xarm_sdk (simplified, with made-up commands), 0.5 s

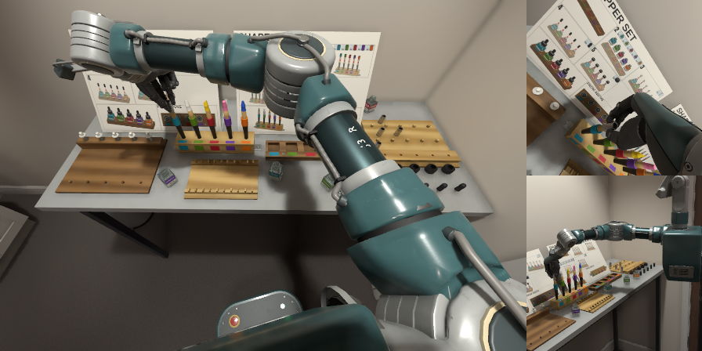R 640 112 176, -2 -18 -98, 99 -14 1, 8, tips 15 35 124, 24 59 126, 6 58 125, -10 43 56, -22 42 51. Base. Camera 123 -18 535, 53 -14 -83, -25 -97 0
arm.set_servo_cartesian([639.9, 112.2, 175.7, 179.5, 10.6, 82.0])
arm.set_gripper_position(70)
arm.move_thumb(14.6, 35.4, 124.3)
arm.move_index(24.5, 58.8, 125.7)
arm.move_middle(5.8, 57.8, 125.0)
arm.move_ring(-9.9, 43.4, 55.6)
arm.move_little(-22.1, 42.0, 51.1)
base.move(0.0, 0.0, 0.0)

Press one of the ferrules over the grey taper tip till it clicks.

arm.set_servo_cartesian([639.2, 111.8, 149.0, 179.5, 10.6, 82.0])
arm.set_gripper_position(0)
arm.move_thumb(16.3, 49.4, 119.5)
arm.move_index(22.3, 49.4, 122.5)
arm.move_middle(5.5, 51.4, 121.8)
arm.move_ring(-10.0, 43.7, 55.4)
arm.move_little(-21.7, 42.0, 51.2)
base.move(0.1, 0.1, 0.0)
